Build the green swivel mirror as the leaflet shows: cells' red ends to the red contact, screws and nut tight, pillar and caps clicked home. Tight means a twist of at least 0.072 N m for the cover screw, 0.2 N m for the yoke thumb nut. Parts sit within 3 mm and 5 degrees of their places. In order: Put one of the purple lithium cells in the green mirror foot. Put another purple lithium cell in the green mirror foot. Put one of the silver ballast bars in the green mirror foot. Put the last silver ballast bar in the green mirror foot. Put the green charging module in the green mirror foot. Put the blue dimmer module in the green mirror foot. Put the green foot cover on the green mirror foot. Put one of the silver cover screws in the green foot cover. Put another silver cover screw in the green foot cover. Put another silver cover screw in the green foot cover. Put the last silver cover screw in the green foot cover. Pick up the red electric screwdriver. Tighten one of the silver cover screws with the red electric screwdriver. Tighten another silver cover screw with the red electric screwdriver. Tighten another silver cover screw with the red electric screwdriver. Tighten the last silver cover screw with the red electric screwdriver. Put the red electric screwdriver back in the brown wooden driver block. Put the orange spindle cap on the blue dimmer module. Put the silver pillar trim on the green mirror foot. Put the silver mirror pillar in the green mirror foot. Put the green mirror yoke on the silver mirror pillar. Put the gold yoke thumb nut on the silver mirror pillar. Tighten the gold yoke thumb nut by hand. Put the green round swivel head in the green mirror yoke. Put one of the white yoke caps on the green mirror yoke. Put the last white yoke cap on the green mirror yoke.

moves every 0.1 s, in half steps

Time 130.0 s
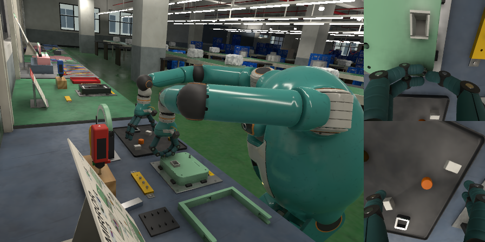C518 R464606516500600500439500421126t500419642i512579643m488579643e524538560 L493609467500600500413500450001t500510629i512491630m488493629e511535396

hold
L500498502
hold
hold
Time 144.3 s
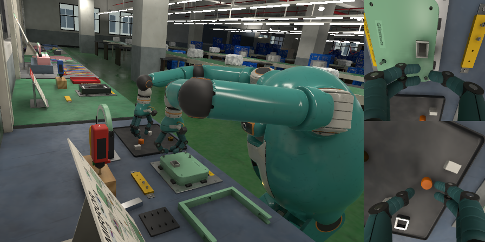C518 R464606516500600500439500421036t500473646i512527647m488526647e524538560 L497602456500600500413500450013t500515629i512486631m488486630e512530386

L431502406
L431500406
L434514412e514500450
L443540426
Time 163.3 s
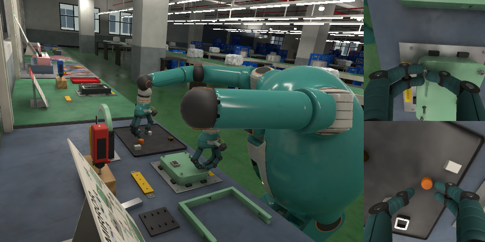C518 R464606516500600500439500421036t500473646i512527647m488526647e524538560 L532609449500600500413500450001t500510629i512491631m488493630e513534379

L500502500
hold
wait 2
Lt500499500i500502499
Lt500500499i500501500
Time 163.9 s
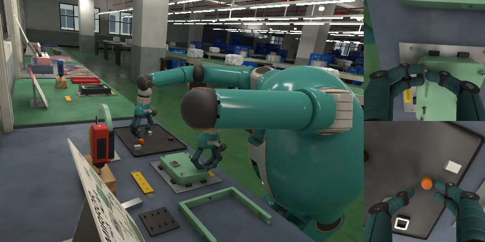C518 R464606516500600500439500421036t500473646i512527647m488526647e524538560 L532609449500600500413500450001t500511629i512491631m488493630e513534379

Lt500502500i500498500m500498500
Lt500503500i500497500m500497500
Lt500504500i500496500m500495500
Li500496500m500495500
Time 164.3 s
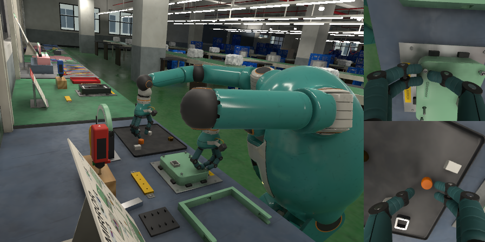C518 R464606516500600500439500421036t500473646i512527647m488526647e524538560 L532609449500600500413500450008t500514629i512488631m488490630e513534379

Lm500495501
hold
hold
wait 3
L500494500
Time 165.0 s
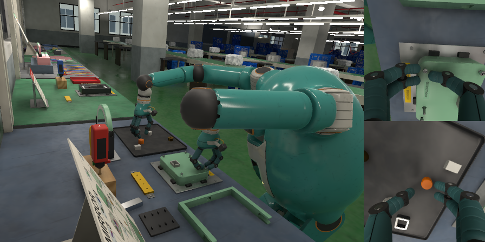C518 R464606516500600500439500421036t500473646i512527647m488526647e524538560 L532609449500600500413500450012t500515629i512486631m488486630e513534379

L502486500
L502480500e500480500
L500478500
L500482500
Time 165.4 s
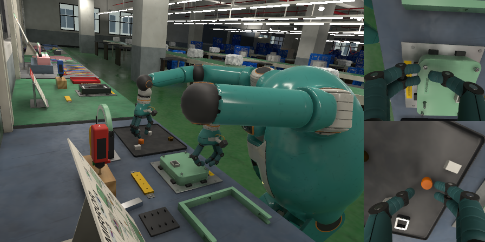C518 R464606516500600500439500421036t500473646i512527647m488526647e524538560 L532606449500600500413500450012t500515629i512486631m488486630e513531378

hold
hold
hold
Lt500503503i500498502m500497503
Lt500515512i500486511m500485511
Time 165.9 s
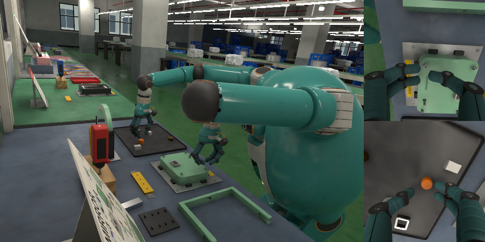C518 R464606516500600500439500421036t500473646i512527647m488526647e524538560 L532604449500600500413500450013t500516630i512485631m488486631e513530378

Lt500535519i500464518m500464518
Lt500547514i500451514m500452514
Lt500543504i500456504m500456504
Lt500527498i500474498m500474498
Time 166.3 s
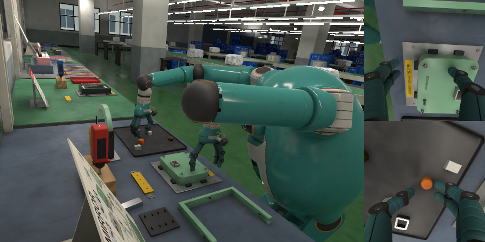C518 R464606516500600500439500421036t500473646i512527647m488526647e524538560 L532605449500600500413500450106t500562648i512438649m488439649e513530378

Lt500514497i500488497m500487497
Lm500495499
hold
L493490495t500489500i500508500m500509500
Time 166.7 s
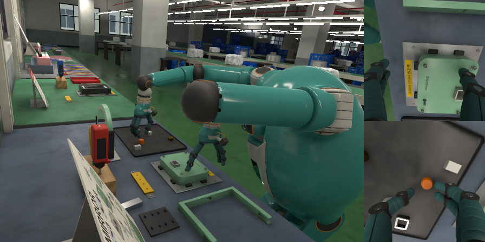C518 R464606516500600500439500421036t500473646i512527647m488526647e524538560 L532605449500600500413500450126t500575645i512427647m488426647e513530378

L479470488t500487500i500512500m500512500
L456454475t500489500i500512500m500511500
L432442457t500492499i500511499m500510499
L413436445t500494500i500511500m500511500
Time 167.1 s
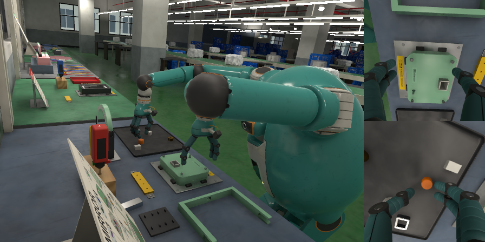C518 R464606516500600500439500421036t500473646i512527647m488526647e524538560 L523595444500600500413500450104t500561646i512441647m488440647e516524370

L406436442t500494500i500512500m500511500
L404436441t500494500i500512500m500512500
L406434440t500493500i500512500m500511500
L406434442t500493500i500511500m500511500e519470475
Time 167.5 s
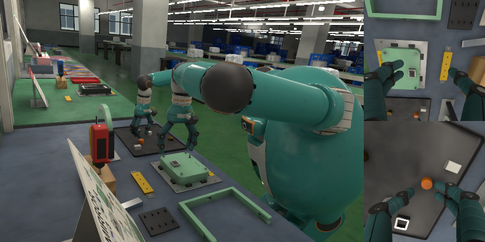C518 R464606516500600500439500421036t500473646i512527647m488526647e524538560 L504583432500600501413500450085t500554646i512454647m488452647e522518359

L404434443t500492500i500505500m500505500e514472487
L402436445t500491500i500504500m500505500e506480499
L399436450t500491500m500504500e497482515
L398434460t500501500i500501500m500501500
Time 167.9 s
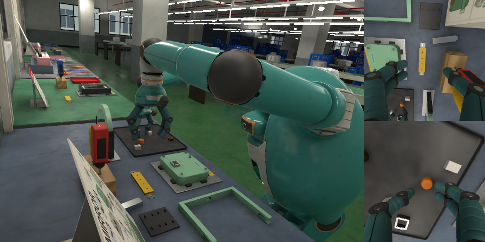C518 R464606516500600500439500421036t500473646i512527647m488526647e525537560 L480566419501600501413501450065t500543646i512462647m488461647e524513358

L394436473t500499500i500505500m500505500
L401446486t500497500i500501500m500501500
L416458501m500501500
L426468509t500495500
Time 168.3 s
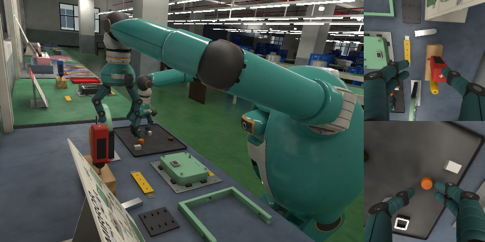C518 R464606516500600500439500421036t500473646i512527647m488526647e525537560 L458554415501600501413501450061t500541646i512464647m488463647e518510373

L435482512t500498500i500501500m500502500
L453512508t500498500i500499500m500500499
L472530504m500499500
L486522503i500499500m500499500
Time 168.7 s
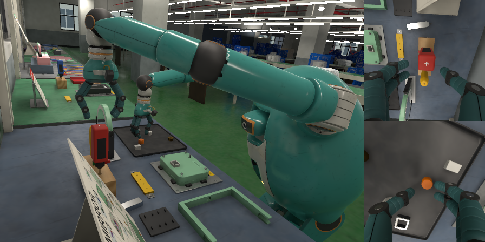C518 R464606516500600500439500421036t500473646i512527647m488526647e525538560 L448555417500600501413501450058t500538646i512463647m488464646e515511387

hold
hold
hold
L499510496
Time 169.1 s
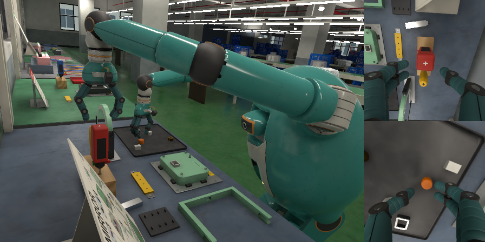C518 R464606516500600500439500421036t500473646i512527647m488526647e525537560 L447556417500600500413500450058t500538646i512463647m488463647e515511387

L499524494
L499548496
L498572500
L498600500
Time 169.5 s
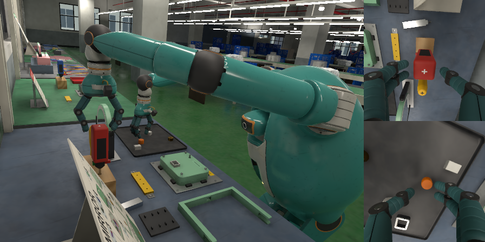C518 R464606516500600500439500421036t500473646i512527647m488526647e525537560 L447566416500600500413500450058t500538646i512463647m488463647e514516384

L498610500
L500580498
L500538500
L500512500
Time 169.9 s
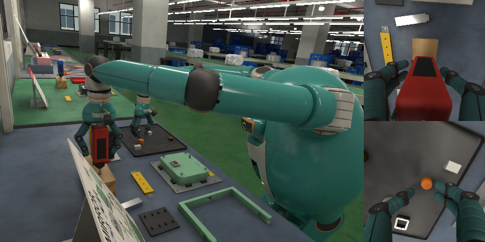C518 R464606516500600500439500421036t500473646i512527647m488526647e525537560 L447583416500600500413500450058t500538646i512463647m488463647e513525381

hold
L500500500
hold
Lt500496500i500504500m500504500
Lt500495500i500505500m500505500
